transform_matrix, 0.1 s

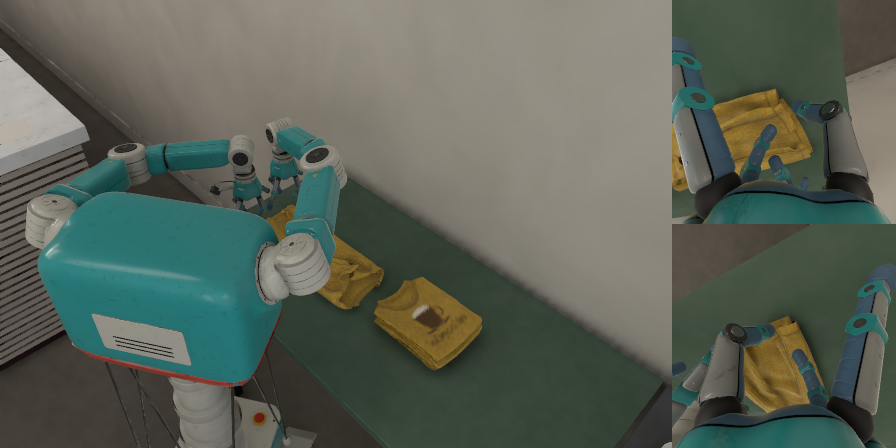R 580 -57 869, 0 0 -100, -21 -98 0, 32, tips 0 -22 123, 94 0 111, 0 23 123, -95 0 110. L 466 14 868, 0 -1 -100, 20 98 -1, 29, tips 0 21 123, 96 0 109, 0 -21 123, -96 0 108. Base. Camera -672 -532 1929, 72 18 -67, 24 -97 -1
right matrix: 0.979 -0.206 0.003 0.580 -0.206 -0.979 0.000 -0.057 0.003 0.000 -1.000 0.869; gripper: 0.032; thumb: 0.000 -0.022 0.123; index: 0.094 0.000 0.111; middle: 0.000 0.023 0.123; ring: -0.095 0.000 0.110
left matrix: -0.979 0.203 0.001 0.466 0.203 0.979 -0.009 0.014 -0.003 -0.009 -1.000 0.868; gripper: 0.029; thumb: 0.000 0.021 0.123; index: 0.096 0.000 0.109; middle: 0.000 -0.021 0.123; ring: -0.096 0.000 0.108
base: 0.000 0.000 0.000

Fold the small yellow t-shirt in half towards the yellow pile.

right matrix: 0.979 -0.204 0.005 0.579 -0.204 -0.979 -0.001 -0.058 0.005 0.000 -1.000 0.866; index: 0.097 0.000 0.108; ring: -0.097 0.000 0.108
left matrix: -0.979 0.203 0.001 0.466 0.203 0.979 -0.009 0.014 -0.003 -0.009 -1.000 0.866; thumb: 0.000 0.022 0.123
